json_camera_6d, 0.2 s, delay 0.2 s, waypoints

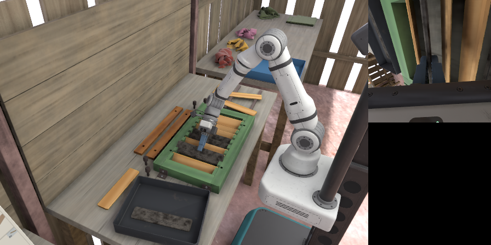R 74 117 1333, -31 95 -9, 30 19 93, 7. Base. Camera 1733, 2 -81 -58
{"arm": {"position": [0.074, 0.117, 1.333], "rotation": [-0.902, -0.263, 0.344, 0.301, 0.190, 0.935], "gripper": 0.007}, "base": [0.000, 0.000, 0.000]}

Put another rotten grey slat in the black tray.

{"arm": {"position": [0.083, 0.088, 1.332], "rotation": [-0.902, -0.262, 0.342, 0.304, 0.176, 0.936], "gripper": 0.000}, "base": [0.000, 0.000, 0.000]}
